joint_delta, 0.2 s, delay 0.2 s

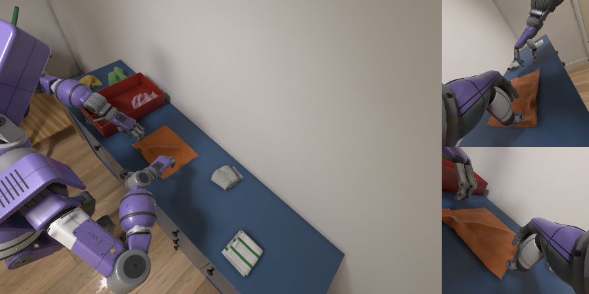R joints 41 78 -41 138 14 -48 65, 438 -225 74, 28 6 -96, 93 22 29, 34, tips 15 22 124, 21 72 125, 4 72 125, -12 72 122. L joints 82 48 -76 121 57 -37 9, 439 -4 75, 13 -27 -95, -41 86 -30, 34, tips 15 -22 124, 21 -71 125, 4 -71 125, -12 -72 122. Torso joints 419. Base. Camera 180 -614 1000, 49 26 -83, 67 -73 16

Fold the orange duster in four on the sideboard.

R598466506446670451387500t500500500i500501500m500500500r500500500 L502467551502408375674499t500500500i500500500m500500500r500500500 B500500500
